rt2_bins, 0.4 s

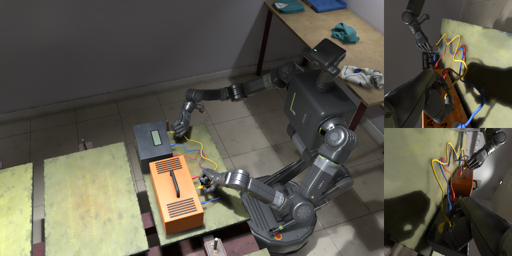R 638 -191 62, 80 4 -60, -5 100 0, 2, tips 19 34 107, 18 57 108, 7 45 62, -10 43 56, -22 42 51. L 580 154 59, 66 3 -75, -5 100 1, 2, tips 18 -34 106, 19 -58 108, 7 -45 63, -10 -43 56, -22 -42 51. Base. Camera 824 905 1286, -17 -66 -73, -97 25 1

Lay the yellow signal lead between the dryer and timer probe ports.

0 135 129 120 129 115 129 255 128 127 129 128 129 129 128 128 128 128 128 128 128 128 128 133 128 120 128 128 128 255 128 128 128 128 128 128 128 128 128 128 128 128 128 128 128 128 128 128
